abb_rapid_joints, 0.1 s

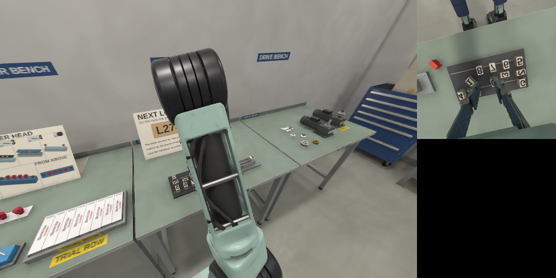R joints -13 23 -26 110 13 49 -19, 476 -68 94, 1 -1 -100, 1 100 -1, 36. Torso joints 330. Base. Camera -1 96 633, 73 -37 -58, -45 -89 0
MoveAbsJ [-13.3,23.2,-26.3,109.8,12.6,49.3,-18.9], vmax, fine, tool0;
g_MoveTo 36.3;
Set_torso [330.4];
Set_base [0.0,0.0,0.0];

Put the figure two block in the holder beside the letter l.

MoveAbsJ [-18.6,23.5,-24.5,109.5,12.5,49.4,-12.2], vmax, fine, tool0;
Set_base [0.0,0.1,0.0];
